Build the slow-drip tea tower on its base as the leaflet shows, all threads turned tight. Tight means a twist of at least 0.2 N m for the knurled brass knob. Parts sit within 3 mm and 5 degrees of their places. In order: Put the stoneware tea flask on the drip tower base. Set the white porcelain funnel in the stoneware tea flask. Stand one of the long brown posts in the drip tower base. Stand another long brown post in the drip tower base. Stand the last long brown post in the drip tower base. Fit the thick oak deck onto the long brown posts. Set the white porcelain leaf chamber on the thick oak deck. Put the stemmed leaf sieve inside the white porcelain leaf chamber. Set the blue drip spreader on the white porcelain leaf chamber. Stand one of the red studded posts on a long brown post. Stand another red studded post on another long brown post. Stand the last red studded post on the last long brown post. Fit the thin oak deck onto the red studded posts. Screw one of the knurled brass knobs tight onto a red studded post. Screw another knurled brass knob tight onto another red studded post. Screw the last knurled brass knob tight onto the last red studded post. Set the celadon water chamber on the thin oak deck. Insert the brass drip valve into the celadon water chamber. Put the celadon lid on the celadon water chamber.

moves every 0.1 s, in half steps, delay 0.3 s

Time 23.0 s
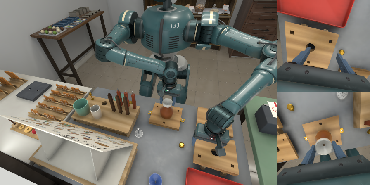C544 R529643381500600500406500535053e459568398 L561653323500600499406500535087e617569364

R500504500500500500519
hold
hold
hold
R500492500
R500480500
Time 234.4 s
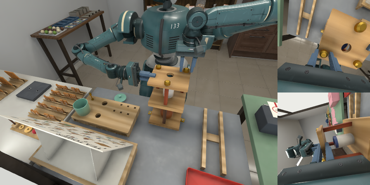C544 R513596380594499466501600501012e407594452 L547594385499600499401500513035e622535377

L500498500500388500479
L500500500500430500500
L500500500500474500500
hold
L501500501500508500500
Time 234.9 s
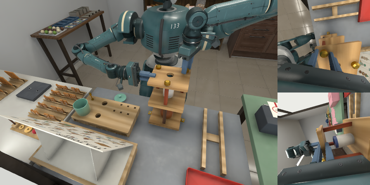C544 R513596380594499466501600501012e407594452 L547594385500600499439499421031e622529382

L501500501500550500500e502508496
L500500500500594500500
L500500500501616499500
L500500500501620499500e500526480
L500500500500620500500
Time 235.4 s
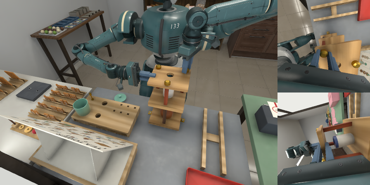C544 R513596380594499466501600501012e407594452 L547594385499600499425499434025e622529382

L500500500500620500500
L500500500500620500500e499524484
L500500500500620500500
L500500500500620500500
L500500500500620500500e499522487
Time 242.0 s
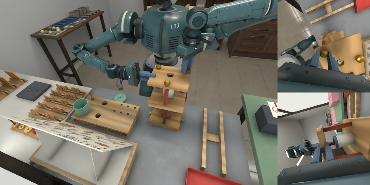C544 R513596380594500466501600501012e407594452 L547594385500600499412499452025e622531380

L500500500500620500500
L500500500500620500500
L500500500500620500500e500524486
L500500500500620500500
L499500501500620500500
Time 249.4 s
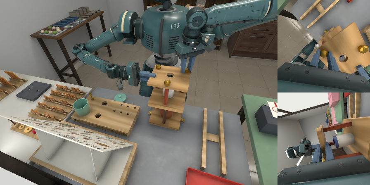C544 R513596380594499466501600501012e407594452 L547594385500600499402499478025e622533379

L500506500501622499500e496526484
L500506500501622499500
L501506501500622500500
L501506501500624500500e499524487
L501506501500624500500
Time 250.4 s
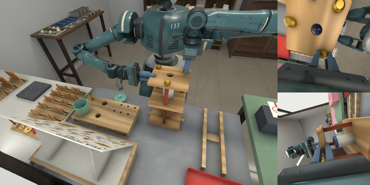C544 R513596380594500466501600501012e407594451 L547594385499600499540501591025e621546371

L501506501501622499500
L501504501501624499500
L500504500500624500500e493524490
L501504501500622500500
L501504501500622500500
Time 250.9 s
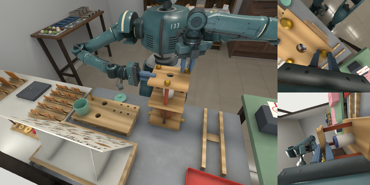C544 R513596381594500466501600501012e407594451 L547594385499600500600501505026e620551368

L500504500500624500500e492522491
L500504500500624500500
L500504500500616500500
L501502501500578500500
L501502501500534500500
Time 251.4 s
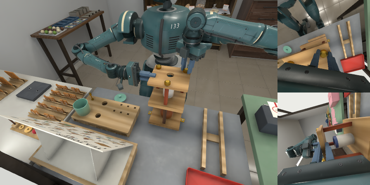C544 R513596381594500466501600501012e407594451 L547594385499600499550500413025e618558366

L500502500500510500500
hold
L499502501
hold
L499502501500500500510
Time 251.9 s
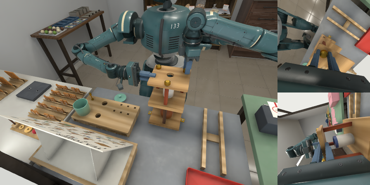C544 R513596380594500466501600501012e407594451 L547594385499600499494499400025e616561365

hold
hold
hold
L500498500
L500490500500490500500e501484504
L500480500500478500500
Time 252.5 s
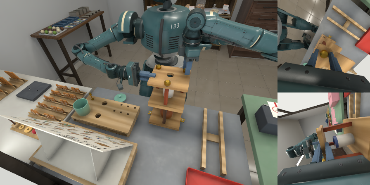C544 R513596380594500466501600501012e407594451 L547595385499600499494499400035e616561364

L500480500500476500500
L501486499501480499500
L501492499500488500500
L500498500
L499500501500500500500
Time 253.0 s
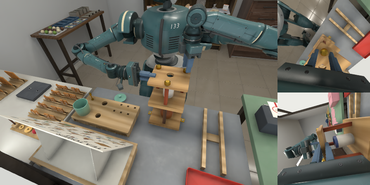C544 R513596380594500466501600501012e407594451 L547591385500600499508499400035e616558365

L500500500500500500486
L500500500
hold
hold
L500502500
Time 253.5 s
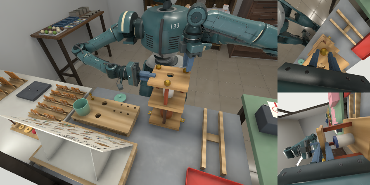C544 R513596380594500466501600501012e407594451 L547590385500600499511499401025e616557365

L500508500
L500516500
L500520500
L500524500501500499500
L500528500
L500532500503500497490
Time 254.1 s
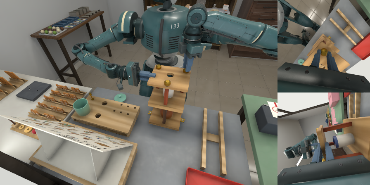C544 R513596380594500466501600501012e407594451 L547591385499600499511499401022e617558365

L500534500
L500534500501502499500
L500534500503510500500
L500534500503520500500
L500534500503526497500
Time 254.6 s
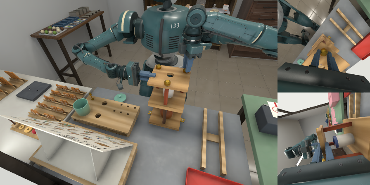C544 R513596381594500466500600501012e407594451 L547592385499600498512498401023e617558365

L501534501503526497500
L501524501503518497500
L501514501503510497509
L501504501503504497490
L501496501501502499519
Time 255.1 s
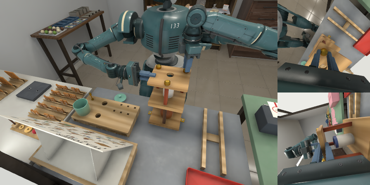C544 R513596381594500466501600501012e407594452 L547592385499600498498498400023e616560365

L501492501
L500490500
Le503488503
hold
hold
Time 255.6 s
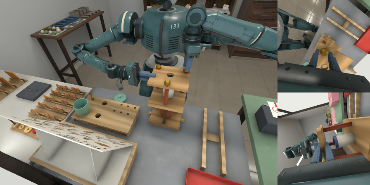C544 R513596380594500466501600501012e407594451 L547591385500600499494499400034e615559365

L500500500
R500500500500500500524
hold
hold
hold
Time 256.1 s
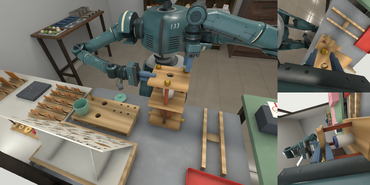C544 R513596380594500466501600501012e407594451 L547590385500600499494499400041e616558365

hold
hold
R499502501 L500500500
R486502505 L501492499500498500500
R471500511 L503486497500494500500
R447500520 L507490496500474500500
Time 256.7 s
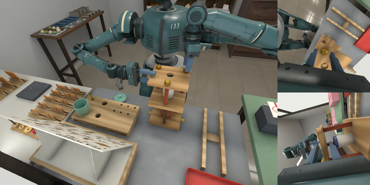C544 R513596380594500466501600501036e407594451 L547590385500600499494499400041e616558365

R429500527 L513496493500450500500
R419502528 L521500488500424500500
R415508526503500503540 L527500485500406500500e541490522
R408522519507500519540 L530500485500398500500e543490525
R401536515513500537540 L530500485500396500500e538492525
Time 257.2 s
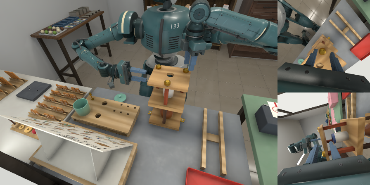C544 R500596385594500466501600501036e404592462 L549588384500600499520500402041e618557366

R391552508519498551540 L530500482500396500500e538496525
R383564502524498560540 L530502482500396500500e538498525
R378570500526500564534 L529502484500396500500e535498525
R376568500524502566500 L529502484500396500500
R371568502524500566500 L530500482500396500500
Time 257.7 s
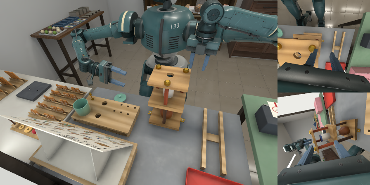C544 R473605389590530468472595511072e401581478 L557588380500600500591500458041e628555372

R371566502525500567500 L530502482500396500500
R371564502525500567500 L529502484500396500500
R371560502524500566500e498490463 L530502485500396500500e524500525
R375556503524500563500 L530502482500396500500e525500526
R384548503523500558500 L530502482500396500500e522504523
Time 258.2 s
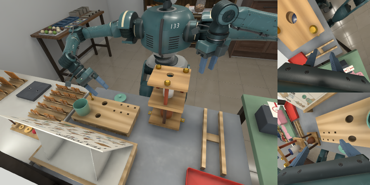C544 R440623389555581480424559529102e401577476 L565588375499600500586501551041e637556379

R408540502517498547500 L530502482500398500500e519508520
R434528500512498536500 L529502484500398500500e519508520
R459516498507498521500 L530502485500396500500e517506520
R479510498504500513500 L530502485501396499500
R490506498501500507500 L530502482500396500500
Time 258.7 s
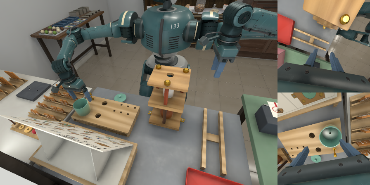C544 R410635390509600497407510536102e401576467 L573589371499600499509501600041e643557385

R496504498 L530504482500396500500
L530502485500396500500
L529502484500396500500
R500500500 L529502484500400500500
L527502485501406499500
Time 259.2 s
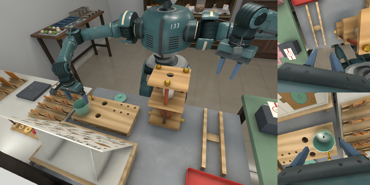C544 R406637390501600500407501536102e401576465 L581589367499600499423500564041e648560390

L520500489501426499500
L513500493499452499500
L507500496499476499500
hold
hold
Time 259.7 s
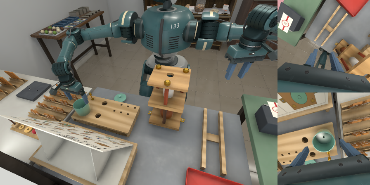C544 R406637390501600500407501536102e401576465 L588590363500600499401499489041e651563394

hold
R500510500501500501500
R500522500
R500538500
R501548501
R501548501500498500500
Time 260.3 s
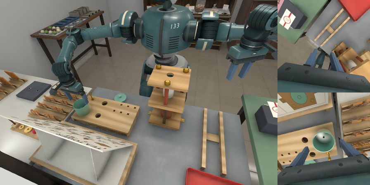C544 R406638390500600500407500536102e401576465 L589590363500600499401500483041e651563394

R500540500
R499528499
R500516500
R500506500
hold
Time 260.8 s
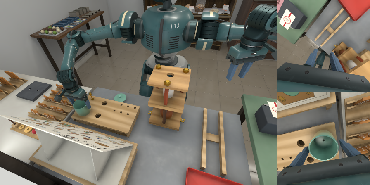C544 R406649390500600501406500535102e401579464 L589590363500600499401500483041e651563394

hold
R500500500500500500470
hold
hold
hold
hold
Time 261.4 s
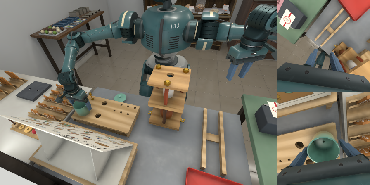C544 R406651390500600501406500535102e401580463 L589590363500600499401500483041e651563394

hold
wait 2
R500486500
R501472499
R506454497
R516442499
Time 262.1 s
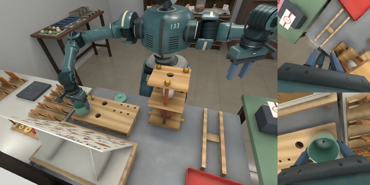C544 R406651390500600501406500535084e401580463 L589590363500600499401500483041e651563394

R540436498
R567434494
R586432492
R598428492e502474470
R601426492
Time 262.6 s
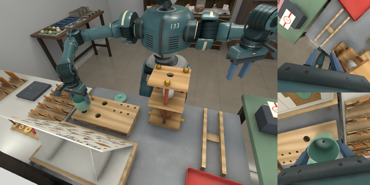C544 R411638390500600500406500535084e401577464 L589590363500600499401500483041e651563394

R601426492
R601428492
R601428492
R601428492
R601426492
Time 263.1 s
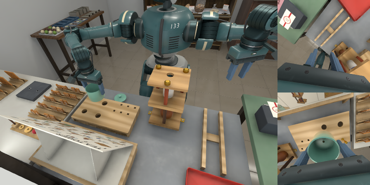C544 R437618388499600501406499535084e402571456 L589590363500600499401500483041e651563394

R601426489e537456429
R601426489e544444430 Le501494504
R601428492e552428439 L500500500
R599428494e559428443
R599428491e566430448
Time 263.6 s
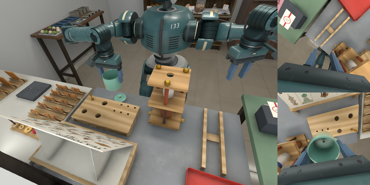C544 R464599386499600501406499535084e410562438 L589590363500600499401500483041e651563394

R602428491e573426455
R605436491e582432458
R609444492e586446457
R613462491e592462454
R616478491e596470458
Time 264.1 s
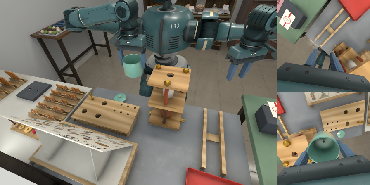C544 R491580385499600501406499535084e427543423 L589590363500600499401500483041e651562394

R611492491
R598502492
R569516494
R540526495
R517526498
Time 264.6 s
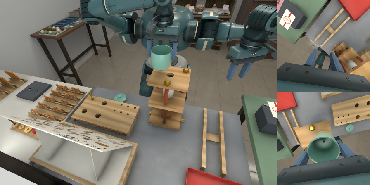C544 R521573383499600501406499534084e451533412 L589590363500600499401500483041e651562394

R504518499
R500510500
hold
hold
hold
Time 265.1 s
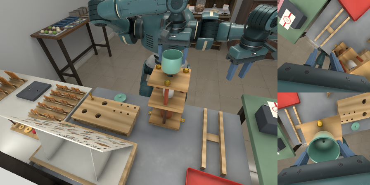C544 R529578382499600501406499535084e460534409 L589590363500600499401500483041e651562394

R500508500
R499518501
R499526501
R500528500
R500528500
R500522500
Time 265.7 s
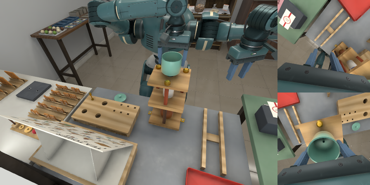C544 R529581382500600501406499534084e459535408 L589590363500600499401500483041e651562394

R500512500
hold
hold
R500504500500502500518
hold
R501502501500500500500
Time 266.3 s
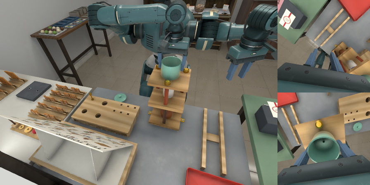C544 R529586382499600501406499535084e459537407 L589590363500600499401500483041e651562394

hold
hold
R500500500
R499492499
R499478499
